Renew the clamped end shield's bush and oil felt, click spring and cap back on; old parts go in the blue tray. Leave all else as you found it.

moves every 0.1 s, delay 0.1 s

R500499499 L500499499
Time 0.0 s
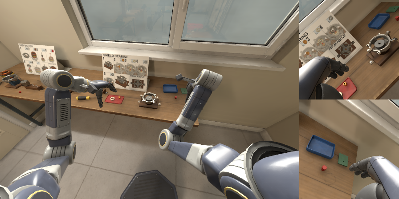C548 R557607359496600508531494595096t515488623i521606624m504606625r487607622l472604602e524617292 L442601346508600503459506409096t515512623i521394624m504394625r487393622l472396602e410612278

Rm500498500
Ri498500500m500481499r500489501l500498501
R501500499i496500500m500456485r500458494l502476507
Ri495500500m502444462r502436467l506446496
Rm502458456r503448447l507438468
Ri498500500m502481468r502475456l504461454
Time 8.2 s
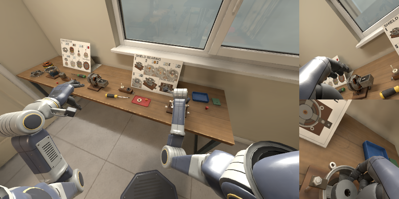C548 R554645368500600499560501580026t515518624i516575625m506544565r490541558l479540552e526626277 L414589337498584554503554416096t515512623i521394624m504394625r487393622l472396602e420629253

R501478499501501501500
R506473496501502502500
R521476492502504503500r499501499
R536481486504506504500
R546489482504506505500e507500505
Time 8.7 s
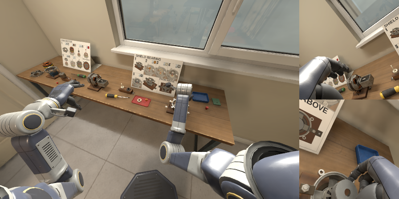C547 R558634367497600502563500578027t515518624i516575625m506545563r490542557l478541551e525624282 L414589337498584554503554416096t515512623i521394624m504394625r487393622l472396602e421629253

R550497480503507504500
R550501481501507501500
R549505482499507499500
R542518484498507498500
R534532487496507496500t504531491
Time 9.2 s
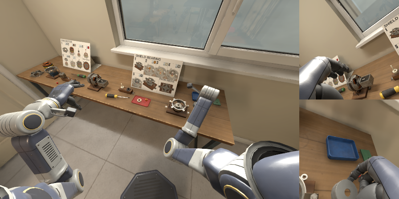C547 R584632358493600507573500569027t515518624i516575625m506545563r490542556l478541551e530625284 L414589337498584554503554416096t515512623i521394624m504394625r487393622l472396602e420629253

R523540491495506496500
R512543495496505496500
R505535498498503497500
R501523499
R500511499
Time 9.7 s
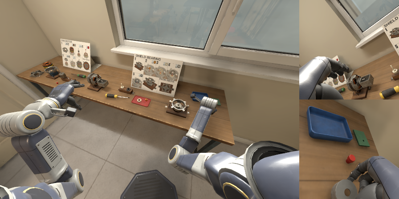C548 R595653354500600500579500561027t516518624i516575625m506545563r490542556l478541551e535629276 L414589337498584554503554416096t515512623i521394624m504394625r487393622l472396602e420629253

hold
R500500499
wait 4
R500500499
hold
hold
Rt502516497i501485497
R500499499t500499500i500499500
Rt500498500i500501500
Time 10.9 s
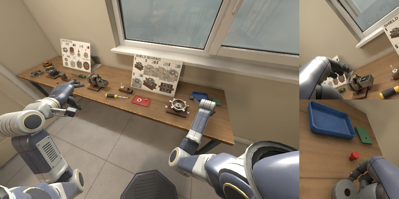C547 R595656354500600500579500561027t516518624i516576625m506545563r490542556l478541551e535630274 L414589337498584554503554416096t515512623i521394624m504394625r487393622l472396602e420629253

R500498500t499497500i500502500
R500494499t500497500i500504500
R500488499t500495500i500505500m500499503r500499502l500500502
R499477500501500501500t499497500i499504500m500500506r501497503l500499504
R497468500502498502500t499499500i499501500m500500506r500498506l500499503e493492517
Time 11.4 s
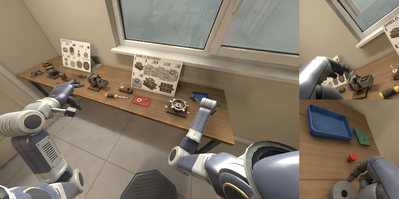C548 R595652354500600500579500561035t516512624i516581625m506544564r490542557l478541552e535630275 L414589337498584554503554416096t515512623i521394624m504394625r487393622l472396602e420629253

R490460502503495503500m500500506r500499504l501498504
R480458506504494504500m500499505r500500503l501499504
R469468510504493504500m500499504r500500502
R458481514503493503500m500500503r500500502l501499502
R452491516501493501500r500500502l500500501
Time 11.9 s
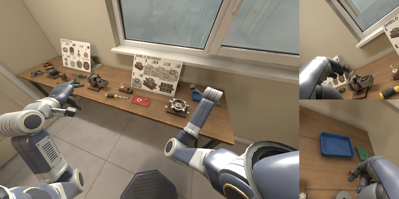C548 R583633358493600507572500569035t515512624i515581625m506543573r490540563l478539558e531625284 L414589337498584554503554416096t515512623i521394624m504394625r487393622l472396602e420629253

R451497518499493499500m500500501r500500502l500500501
R450501518497493497500r500500502
R453504517496493496500
R465511512497494496500
R479516507498496497500
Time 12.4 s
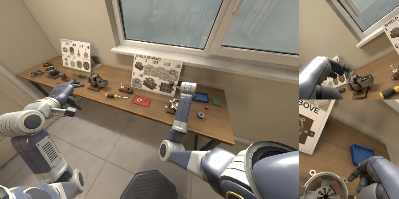C548 R557633367497600502563500578035t515512624i515581625m506544574r490540566l478539559e524623282 L414589337498584554503554416096t515512623i521394624m504394625r487393622l472396602e420629253

R492511502499498498500
R499503500
hold
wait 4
R501499499
hold
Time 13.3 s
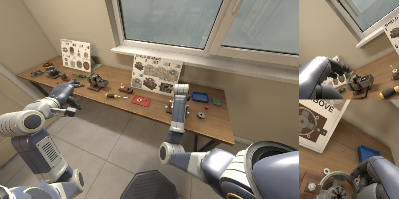C548 R554637369500600500561500580035t515512624i515581625m506544574r490540566l478539559e524624281 L414589337498584554503554416096t515512623i521394624m504394625r487393622l472396602e420629253

hold
R501508499t500505500i500495500
R501516499
R501518499500499501500
R501514499t500504500i500496500
R501508499500500500500t501512498i501488498m500500497r500501498l501500498
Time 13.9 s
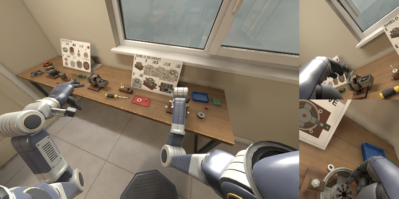C548 R554643369500600500560500580028t515517624i515576625m506543574r490540566l478539559e526626278 L414589337498584554503554416096t515512623i521394624m504394625r487393622l472396602e420629253

Rt500503500i500496500m500500499r500501500l501500500
Rt499499500i499503500m500500501r500500501
R500499500500500500500t499498500i499505500m500500502l500500501
Rt500503500i500497500
R501500499t501513498i501486498m500500498r500500498l500500499
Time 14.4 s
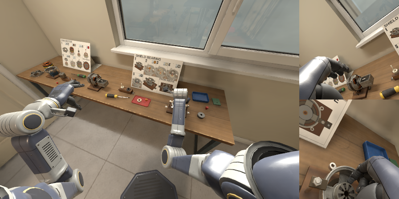C548 R554645369500600500560500580026t515518624i515575625m506543574r490540566l479539559e526626277 L414589337498584554503554416096t515512623i521394624m504394625r487393622l472396602e420629253

Rt502521495i503478495m500500497r500500497l500500497
Rt502524494i503478494m500500497l501500497
Rt502524494i503478494m500500497r500500497
Rm500500497r500500497l501501498
Rm500500497l500500498
Rm500500497r500500497l500500498
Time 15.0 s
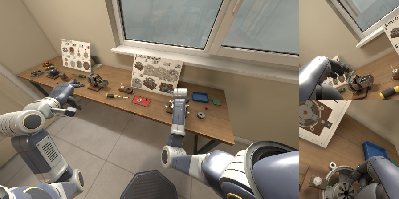C548 R554645369500600500560500580021t515521624i516571625m506543570r490540562l479540556e526626277 L414589337498584554503554416096t515512623i521394624m504394625r487393622l472396602e420629253

Rm500500497r500500497l500500498
R500499499
R500497499m500500497r500501498l500501498
R501494499
R501492499e494496504
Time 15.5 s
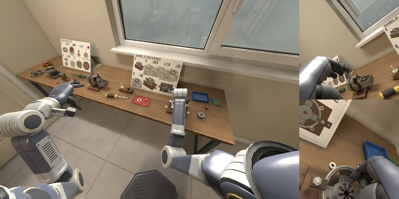C548 R554645368500600500560500580021t515521624i516571625m506544566r490540558l479540553e526626277 L414589337498584554503554416096t515512623i521394624m504394625r487393622l472396602e420629253

R501488499m500501498r500501499l500501499
R501480499502501501500
R504477495502502504500
R515477490506503508500t501508498i501493498m500501500r499501499
R525482484509505511500t498489505i497511505m500499512r500499509l501498508
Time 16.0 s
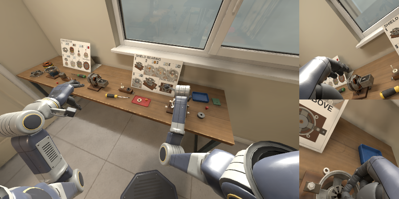C547 R554637368497600502561500579000t516541620i518552620m506544563r490541557l478541551e524624280 L414589337498584554503555416096t515512623i521394624m504394625r487393622l472396602e420629253

R519490487506504508500t499491505i498509505r500499509
R507497494t499495504i498506504
Rt500503501i500498501
Rt500506500i500495500
Rt500507500i500494500
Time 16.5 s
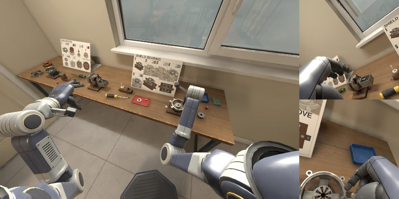C547 R561632364487598511565500576002t515534625i516560626m506543574r490540566l479539559e525625279 L414589337498584554503554416096t515512623i521394624m504394625r487393622l472396602e420629253

R501499499i500495500
Rt500505500i501494500
R497500501499500499500t500501499i501497499
R487499508497498496500t500494500i500505500
R480502512495497493500t500483500i499516500
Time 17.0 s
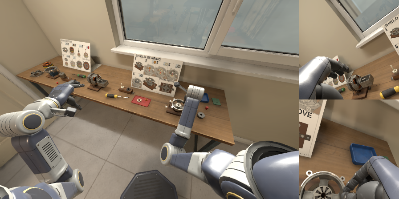C547 R560632364488599510565500576000t515541625i517553626m506543574r490540566l479539559e525625279 L414589337498584554503554416096t515512623i521394624m504394625r487393622l472396602e420629253

R483511510494496492500t500479500i498522500
R491516506494496492500t500483500
R497510502496498495500
R500503499
hold
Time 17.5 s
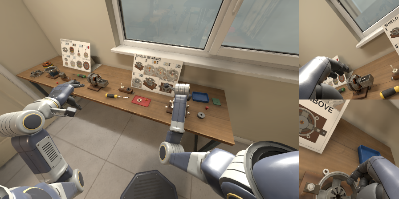C548 R554637369500600500560500580025t515519625i515575626m506544575r490540566l479539559e524624281 L414589337498584554503554416096t515512623i521394624m504394625r487393622l472396602e420629253

hold
R500508500
R500516500
R501518499
R501515499
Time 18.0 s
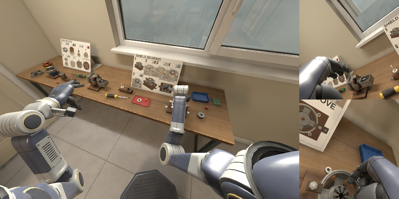C548 R554640369500600500560500580026t515518625i515576626m506544575r490540566l479539559e525625279 L414589337498584554503554416096t515512623i521394624m504394625r487393622l472396602e420629253

R500508499
R500502499
hold
hold
Rt500506500i500495500
R501499499t500507500i500494500
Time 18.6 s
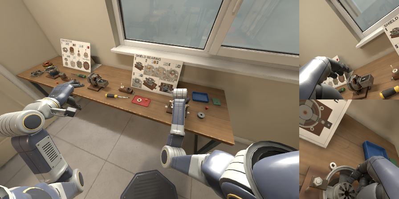C548 R553645369500600500560500580027t515518625i515576626m506544575r490540566l479539559e526626277 L414589337498584554503554416096t515512623i521394624m504394625r487393622l472396602e420629253

Rt500503500i500494500
Rt500507499i500494499
Rt501517496i502484496m500500497r500500498l500500498
Rt502527492i503475492r500500497
Rt503530491i504473491m500500497l500500497
Rt503530490i504473491m500500497r500500497
Rt503530491m500500497r500500497l501500498
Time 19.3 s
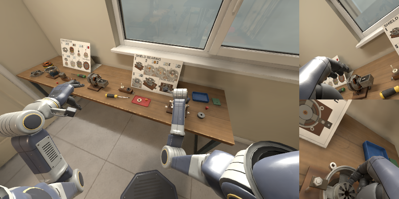C548 R554645369500600500560500580021t515521625i515571625m506544571r490540563l479540557e526626277 L414589337498584554503554416096t515512623i521394624m504394625r487393622l472396602e420629253

Rm500500497l501501498
Rm500500497r500500497l501501498
hold
R501497499m500500497r500501497l500500498
R501494499
R501492499m500500497r499501498l500500498
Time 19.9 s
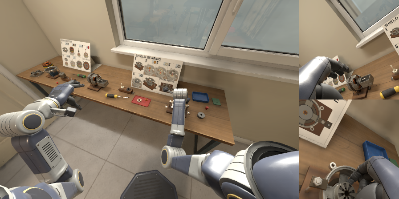C548 R554645368500600500560500580021t515521625i515571625m507544566r491541559l479540554e526626277 L414589337498584554503554416096t515512623i521394624m504394625r487393622l472396602e420629253

R501488499501500500500
R502479498502501502500
R505475495503502504500t503524492i503481493m500501499r500501499l500501499
R514477490506503508500t501512496i501491497
R524482484509505511500t499489505i498511506m500500511r500499509l500498508
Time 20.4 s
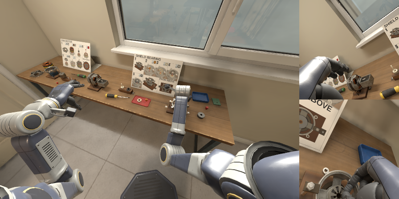C547 R555637368497600503561499579000t516542620i517552620m507544563r490541557l479541552e525625280 L414589337498584555503555416096t515512623i521394624m504394625r487393622l472396602e420629253

R519490487506503508500t499492504i498509505
R507497494502501503500t500495504i499506504
Rt500502501i500498501
Rt500505500
Rt500506500i501495500
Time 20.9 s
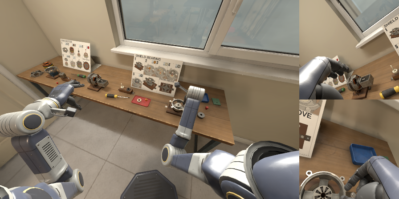C547 R561632364487598512565500576001t515536625i516560626m507544574r490540566l478539560e526626279 L414589337498584554503554416096t515512623i521394624m504394625r487393622l472396602e420629253

R501499499t500505500i501495500
R498499500t500491500i499507500
R492498505499499499500t500481500i499517500
R486499509497498496500t500477500i499521500
R483505510495497493500
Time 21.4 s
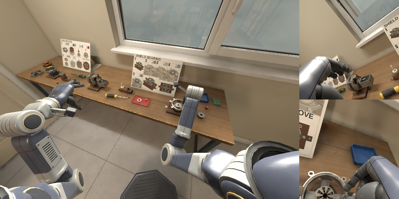C547 R559631365487599511565500576005t515533625i516562626m507544574r490540566l478539560e525625279 L414589337498584554503554416096t515512623i521394624m504394625r487393622l472396602e420629253

R485510509494497492500
R492513505494497493500
R497511502495498495500
R500506500
hold
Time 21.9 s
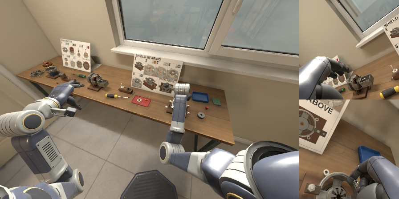C548 R553636369500600500561500580028t515517625i515576626m507544574r490540566l478539560e524624281 L414589337498584554503554416096t515512623i521394624m504394625r487393622l472396602e420629253

hold
hold
R501508498500499500500
R501517498
R501519499
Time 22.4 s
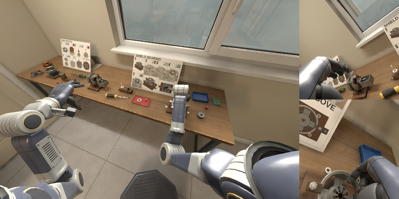C548 R553640368500600500560500580028t515517625i515576626m507544574r490540566l478539560e525625280 L414589337498584554503554416096t515512623i521394624m504394625r487393622l472396602e420629253

R500515499
R500508499
R500502499501500500500
hold
hold
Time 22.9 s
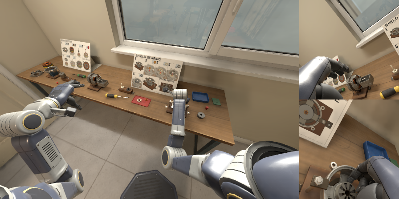C548 R553645368500600500560500580028t515517625i515576626m507544574r490540566l478539560e526627277 L414589337498584554503554416096t515512623i521394624m504394625r487393622l472396602e420629253

Rt500505500i500494500
Rt500506500
Rt500506500i500493500
Rt500501500i500497499
Rt501513497i501485496m500500499r500500499l501501499
Rt502526492i503473491m500500497r500500497l501500497
Rt503535488i505465487
Rm500500497r500500497l501500497
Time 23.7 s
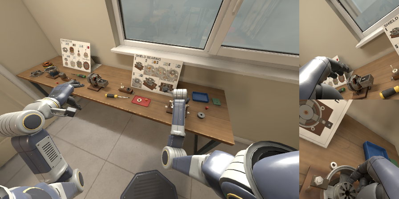C548 R553645369500600500560500580022t515521624i515572625m507544574r490540565l479539559e526627277 L414589337498584554503554416096t515512623i521394624m504394625r487393622l472396602e420629253

Rm500500497r500500497l501500497
Rm500500497
Rm500500497r500500497l500500498
Rm500500497r500501497l500500498
R501497499
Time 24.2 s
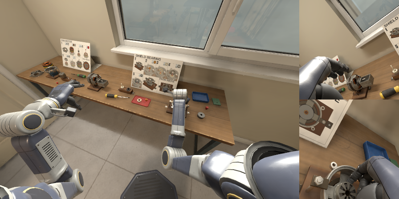C548 R553645368500600500560500580020t515522624i515571625m507544568r490540560l479539555e526627277 L414589337498584554503554416096t515512623i521394624m504394625r487393622l472396602e420629253

R501495499m500500497r500501498l500501498
R501493499
R501492499m500500497r500501498
hold
Rt504534488m500501498l500501499
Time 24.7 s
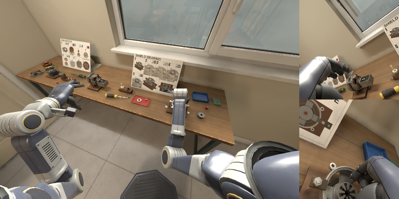C548 R553644368500600500560500580021t515522624i515571625m507544565r490541558l479540552e526626277 L414589337498584554503554416096t515512623i521394624m504394625r487393622l472396602e420629252

Rr499501499
R500501500
hold
hold
R500497499t503529491i504471490l500501500
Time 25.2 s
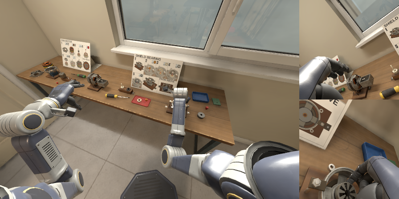C548 R553643369500600500560500580021t515522624i515571625m507545562r490543556l478541551e526626278 L414589337498584554503554416096t515512623i521394624m504394625r487393622l472396602e420629253

R500496499t503526492i504474491
R501497499t502524494i503476493
Rt502522494i502477494
Rt502521495i502479494
Rt502520495
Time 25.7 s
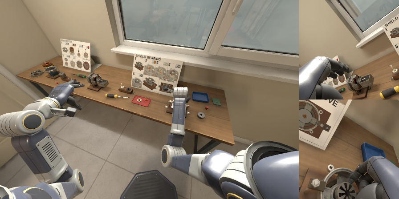C548 R553642369500600500560500580022t515521624i515571625m507545562r490543556l478542551e526626278 L414589337498584554503554416096t515512623i521394624m504394625r487393622l472396602e420629253

R501497499t501519496i503480495
R501487498501501502500t501519496
R504478496503502504500t501518496i501481495
R515476489506503508500
R527480482510505512500
